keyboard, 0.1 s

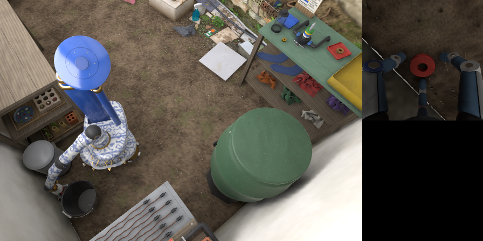R -1061 2189 266, 0 100 0, 92 0 -38, 78, tips 0 -47 147, 41 23 147, -40 23 147. Base. Camera 2206, 1 91 40, 100 -1 0

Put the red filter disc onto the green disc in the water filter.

> x3 thumb 0 3 0 index -2 -1 0 middle 2 -2 0
